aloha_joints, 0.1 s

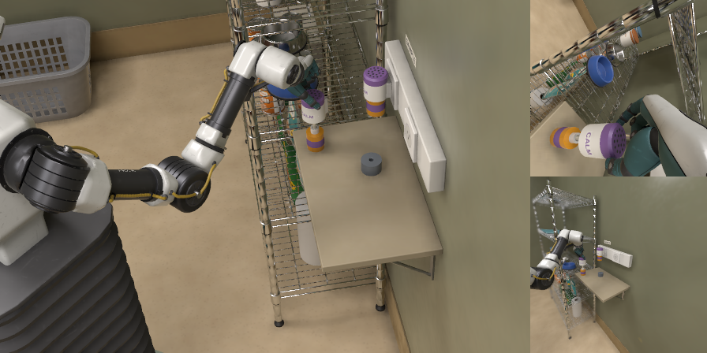R joints 46 3 85 15 -85 -54, 664 -240 158, 35 -30 -89, 67 74 1, 31, tips 10 14 124, 16 75 125, 6 45 62, -10 43 56, -22 42 51. Torso joints 354. Base. Camera -526 -1239 1457, 50 50 -70, 63 -77 -9
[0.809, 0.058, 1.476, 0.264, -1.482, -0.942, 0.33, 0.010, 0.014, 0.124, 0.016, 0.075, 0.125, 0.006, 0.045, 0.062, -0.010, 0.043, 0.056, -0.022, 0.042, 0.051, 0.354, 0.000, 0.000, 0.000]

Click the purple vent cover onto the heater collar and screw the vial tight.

[0.783, 0.058, 1.466, 0.264, -1.446, -0.951, 0.17, 0.013, 0.039, 0.119, 0.018, 0.051, 0.119, 0.006, 0.045, 0.063, -0.010, 0.043, 0.056, -0.022, 0.042, 0.051, 0.354, 0.000, 0.000, 0.000]
